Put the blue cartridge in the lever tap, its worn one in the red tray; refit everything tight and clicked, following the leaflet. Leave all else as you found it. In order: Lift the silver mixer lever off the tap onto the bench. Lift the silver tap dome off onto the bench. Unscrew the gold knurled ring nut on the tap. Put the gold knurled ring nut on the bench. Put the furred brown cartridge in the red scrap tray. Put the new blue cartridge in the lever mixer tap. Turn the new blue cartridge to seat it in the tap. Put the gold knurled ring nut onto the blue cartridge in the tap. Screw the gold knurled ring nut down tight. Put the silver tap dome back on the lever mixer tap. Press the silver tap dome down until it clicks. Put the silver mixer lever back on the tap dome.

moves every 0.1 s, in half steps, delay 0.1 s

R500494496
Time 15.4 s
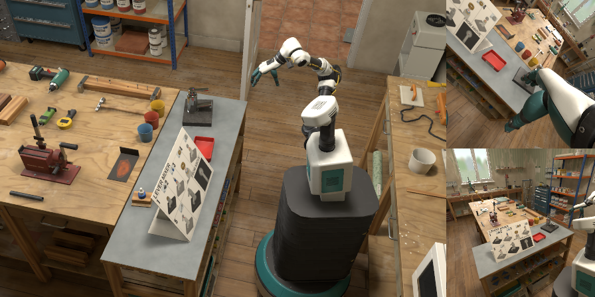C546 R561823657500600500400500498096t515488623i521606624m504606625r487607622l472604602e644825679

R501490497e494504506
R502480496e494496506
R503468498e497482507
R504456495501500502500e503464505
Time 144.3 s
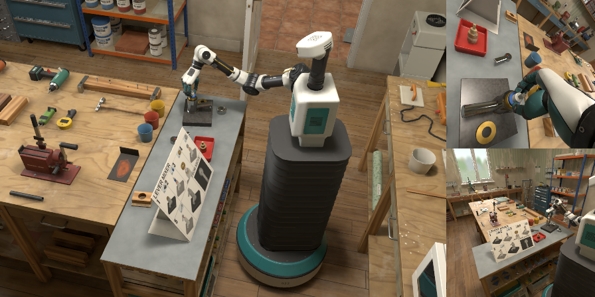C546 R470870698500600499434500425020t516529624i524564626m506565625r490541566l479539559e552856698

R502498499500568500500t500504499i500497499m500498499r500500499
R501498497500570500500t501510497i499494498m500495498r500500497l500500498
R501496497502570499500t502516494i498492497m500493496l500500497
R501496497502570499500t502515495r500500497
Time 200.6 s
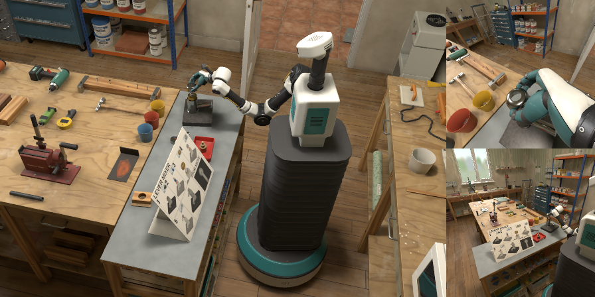C546 R470858698432573492487500599048t515514624i524576625m506578625r490543556l478541551e563880665

hold
R505496497
hold
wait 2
R501498497500498507500
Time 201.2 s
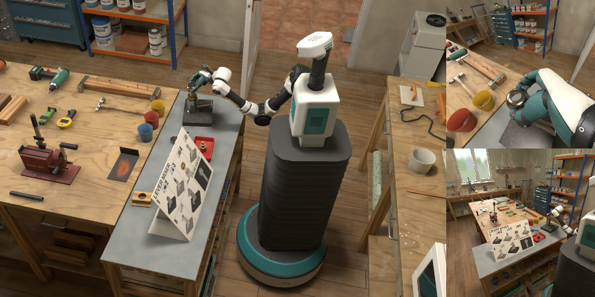C546 R471858698432573492488500599048t515514624i524576625m506578625r490543556l478541551e564880665

R502500499499498517500
R504502500499498524500
R504504500499498524500
R503512498500498519500
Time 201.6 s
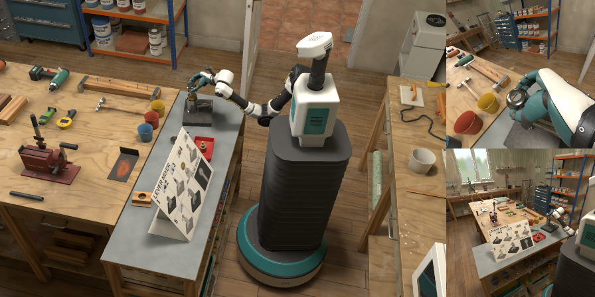C546 R471859698424564490486499599048t515514624i524576625m506578625r490543556l478541551e569882667

R502520499
R502528499500500504500
R502532499t503521497
R501534497
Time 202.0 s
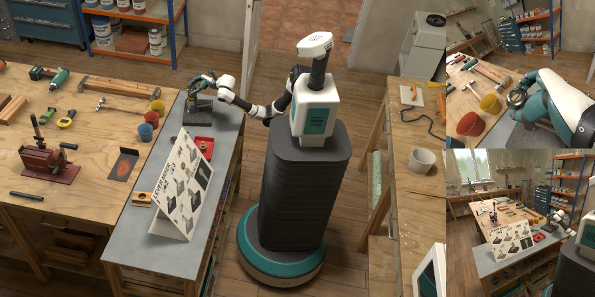C546 R471864698420559490486497599048t515514624i524576625m506578625r490543556l478541551e575885668

R501534497
R501532497
R503528498
R503524498
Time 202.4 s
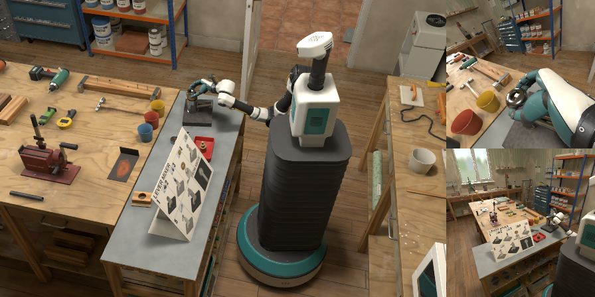C546 R470870698419558490486497599048t518515625i525577625m507578625r490543556l478541551e580886667

Rt497520496i497489498
hold
hold
R499512498t499525495i499488498m500488498
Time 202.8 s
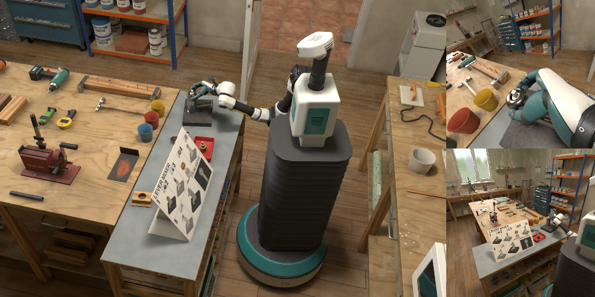C546 R471872698420559490486497599048t517514625i524577625m506578625r490543556l478541551e581887667

R499524498t500537489i498482496m500483495
R499534498t500538489i498481496m500482495
R496542498t499539488i497479495m500481495
R496546498t500539488m499480495
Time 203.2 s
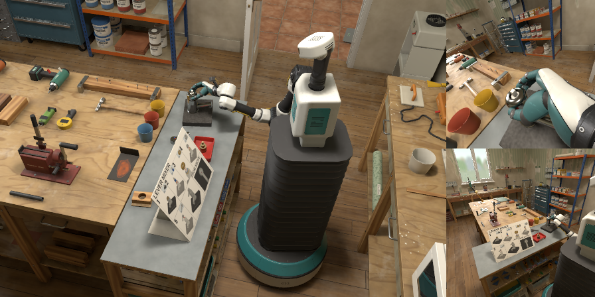C546 R471873698418557491486496599047t520515624i526577625m507578624r490543556l478541551e583887667

R494546499
R494534499
R494522499t497537489i496479496m499481495
R493510500t496536489
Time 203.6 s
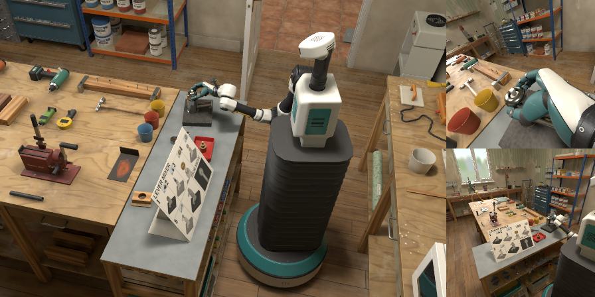C546 R471874698418556491485495599047t522516624i526577625m507578625r490543556l478541551e584887667

R494502499t497535490i496480496m499482495
R493500497
Rt498534491i496483497m499484496
Rt499533492i497484497
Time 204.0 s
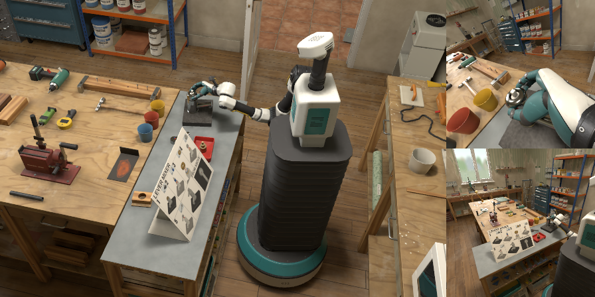C546 R471873698419558490486497599047t519515624i525576625m506577625r490543556l478541551e582887667

R496504498t500532492
Rm500485496
R496502498
R496498498t501531492i497484497
hold
R496498498
